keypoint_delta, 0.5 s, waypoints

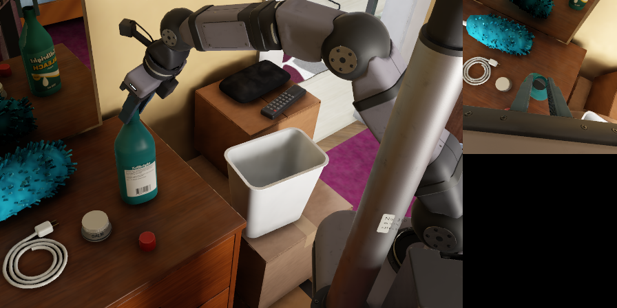R -168 668 838, -40 88 27, 54 0 84, 30. Camera 920, 4 68 73, 100 -6 0

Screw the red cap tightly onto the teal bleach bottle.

R511477496517499525485499476
